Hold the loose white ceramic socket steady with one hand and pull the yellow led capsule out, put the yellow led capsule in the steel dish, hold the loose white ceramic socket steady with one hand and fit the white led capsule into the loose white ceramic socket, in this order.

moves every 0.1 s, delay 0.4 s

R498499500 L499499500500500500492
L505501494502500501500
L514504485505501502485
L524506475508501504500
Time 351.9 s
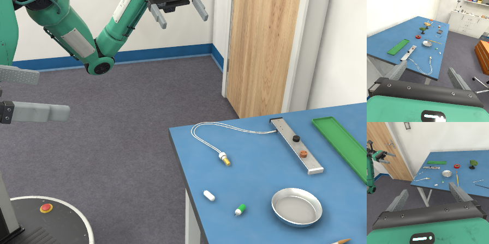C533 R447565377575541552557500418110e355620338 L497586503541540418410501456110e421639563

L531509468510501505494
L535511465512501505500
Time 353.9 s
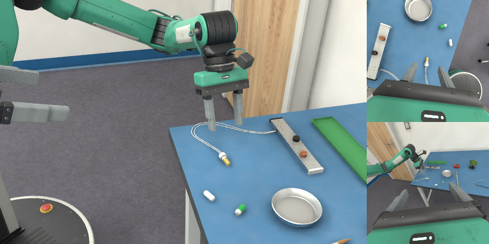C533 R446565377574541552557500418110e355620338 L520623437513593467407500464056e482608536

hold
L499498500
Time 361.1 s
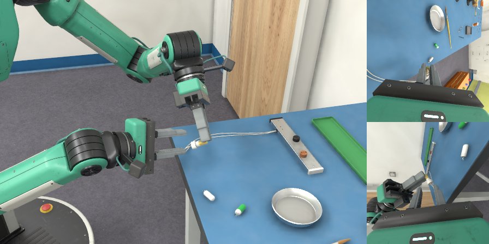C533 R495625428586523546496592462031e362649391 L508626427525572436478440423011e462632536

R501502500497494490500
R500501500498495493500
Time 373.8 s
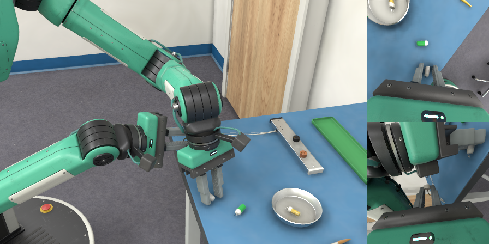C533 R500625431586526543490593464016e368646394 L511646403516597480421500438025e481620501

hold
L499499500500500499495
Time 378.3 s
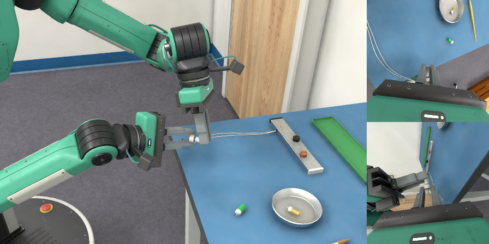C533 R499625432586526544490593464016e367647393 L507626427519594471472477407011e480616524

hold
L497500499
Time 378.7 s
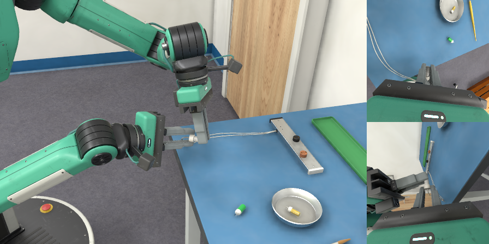C533 R499625432586526544491593464016e367647393 L507626428519594471472477407011e481616526

L502499499
L501499499
hold
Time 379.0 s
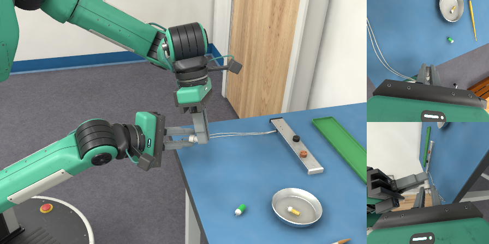C533 R499625432586526544491593464016e367647393 L507626428519594471472477407011e481616525

hold
R498498500500500500510
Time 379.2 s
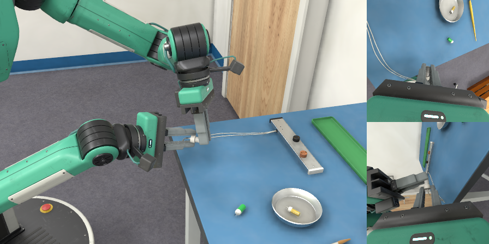C533 R500625432586526543490593464016e368647394 L508626427518594471472477407011e481615525

hold
R498499500
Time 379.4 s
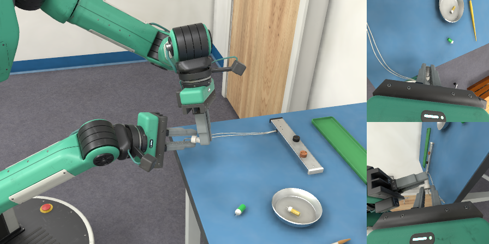C533 R500626431587526543490593464016e368646394 L508626427518594471472477407011e481615524

hold
hold
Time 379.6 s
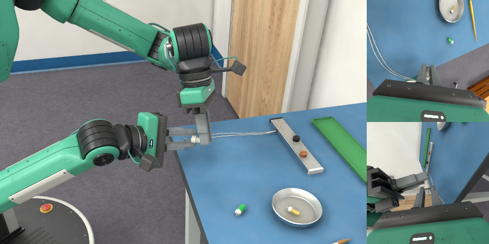C533 R500626431587526543490593464016e368646394 L508626427517594471472477407011e481615524

hold
R492497496
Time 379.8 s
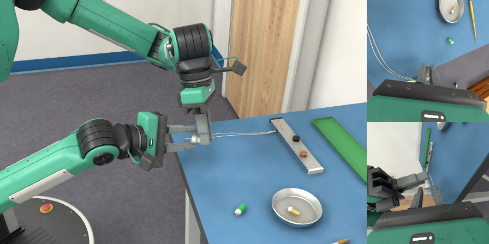C533 R500625431587526543490593464026e368646394 L508626427518594471472477407011e481615524

R485494493500500500503 L499499500
R479492489 L501500501501504499500
R474491486 L504502502503509499500
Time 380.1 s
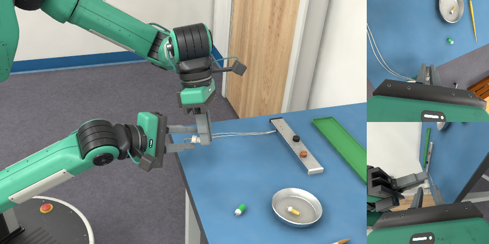C533 R500625431587526543490593464026e368646394 L508626427518594471472477407011e481615524

R469488484 L506504502504514498500
R465484483500500500508 L507506502504517498500
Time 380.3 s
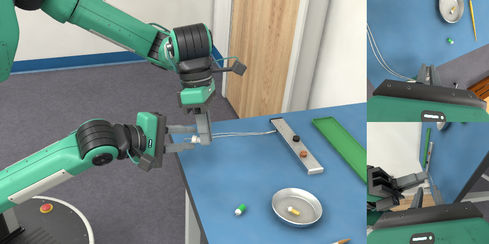C533 R499625431587526543490593464026e367647393 L509626427518594471472477407011e481615524

R461480483 L507507503504518498500
R460480483500500500503e477504481 L508506504504517498500
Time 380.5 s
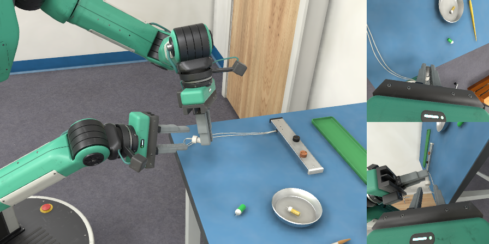C533 R495624429587526543490593463029e364648392 L509627427517594471469478407011e482615525

R467483485 L509506504504517497500
R476488490 L509506503504518497500
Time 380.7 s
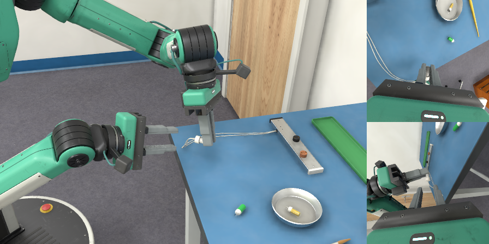C533 R488621425587526543490593464029e359650389 L511628428516595473460481410011e482613525

R487493496 L508506503505518498500
L508506503505518498500
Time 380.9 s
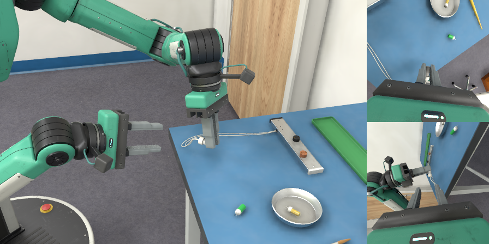C533 R479617422587526543490593463037e354652387 L512630428513596474448484416011e483612526

L509506503504518498500
L508508503504517498500
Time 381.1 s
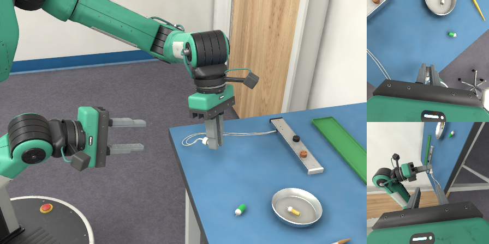C533 R472614419587526542490592463040e349652383 L515631429512596475437488423011e484611526

L507511503504516497500
L506515503504514498500
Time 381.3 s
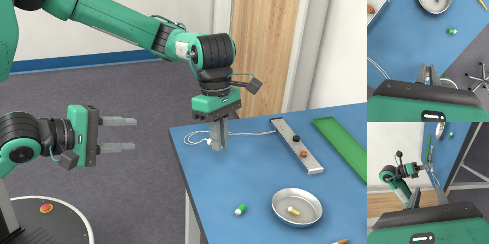C533 R469612418586526543490592463040e347652382 L517633430510597477427492433011e485609526

L504517502502508499500
L500516500500503499500
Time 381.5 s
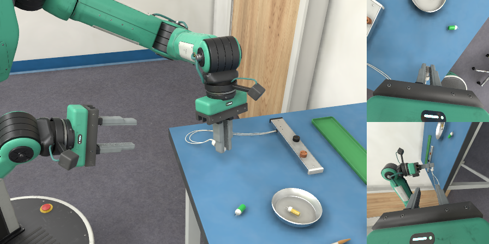C533 R469612418586526543490593463040e347652382 L518634430509597479420494441011e485608526

L499512500
L499508500
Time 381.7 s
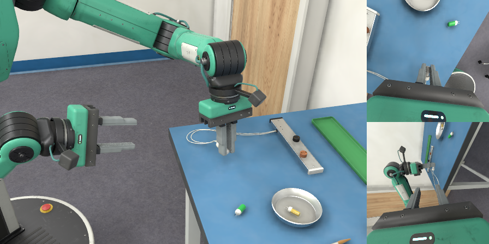C533 R469612418586526543490593463040e347652382 L520636431508598481413497451011e486607526

hold
hold
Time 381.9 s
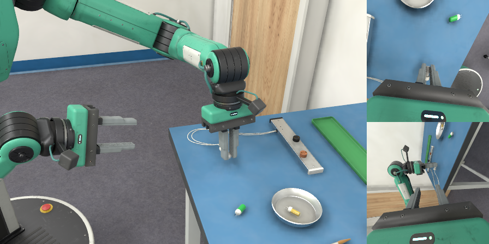C533 R469612418586526543490593463040e347652382 L522641431507598483408500460011e486607526

hold
L499499500501500500514
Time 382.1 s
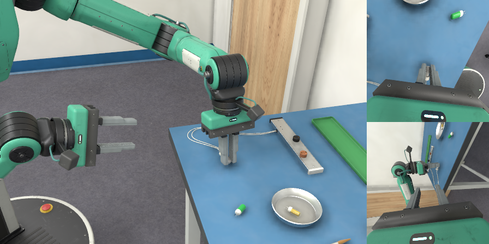C533 R469612418586526543490593463040e347652382 L522644431507598483408500461011e485608526

hold
L498499500500500500500
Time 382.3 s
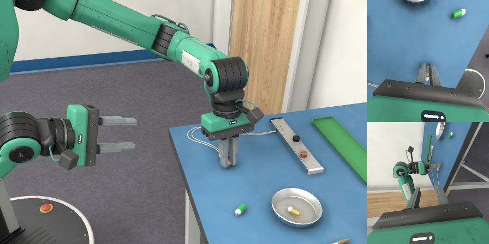C533 R469612418586526543490593463040e347652382 L522646431507598483408500461011e485609526

hold
L499495500
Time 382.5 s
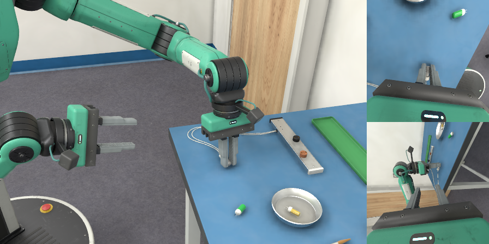C533 R469612418586526543490593463040e347652382 L522646431507598483408500461011e485609526

L499489500
L498481501500500500503
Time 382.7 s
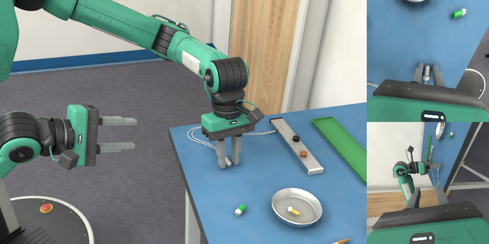C533 R469612418586526543490593463040e347652382 L522646431507598483408500461025e485609526

L497475501
L495470503500500500504
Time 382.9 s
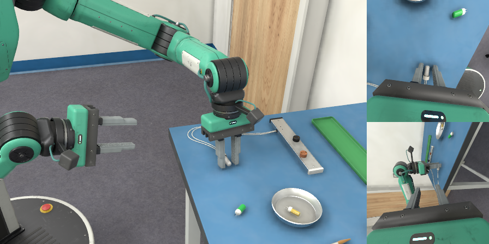C533 R469612418586526543490593463040e347652382 L522646431507598483408500461025e485609526

L492466505e504492500
L489463507500500500509e504492501
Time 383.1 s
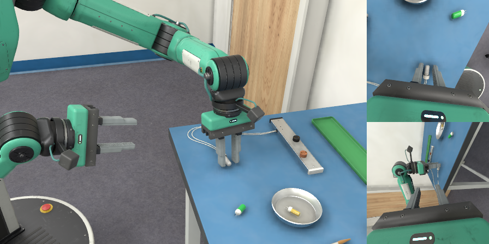C533 R469612418586526543490593463040e347652382 L522645431507598483408500461025e485608526

L487462508e505487503
L487467507500501500504e506484505
